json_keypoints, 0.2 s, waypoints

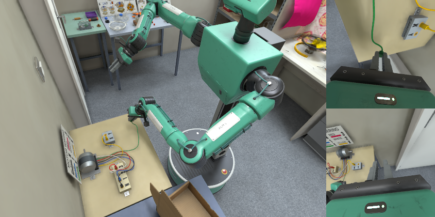R 581 -343 319, 76 -1 -64, -1 -100 1, 16. L 555 -142 85, 35 -35 -87, 91 -11 41, 10. Base. Camera 750 586 1034, -32 -58 -75, -90 43 5
{"right": {"points": [489.6, -342.0, 396.4, 581.5, -325.0, 318.9, 581.2, -360.9, 319.1]}, "left": {"points": [513.3, -99.9, 189.2, 568.9, -143.5, 91.1, 541.8, -140.2, 78.8]}, "base": [0.0, 0.0, 0.000]}

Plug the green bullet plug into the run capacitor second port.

{"right": {"points": [489.7, -342.1, 396.3, 581.5, -325.1, 318.8, 581.3, -361.0, 319.0]}, "left": {"points": [511.4, -100.8, 193.3, 565.9, -140.5, 93.5, 548.9, -135.7, 84.3]}, "base": [0.1, 0.0, 0.000]}
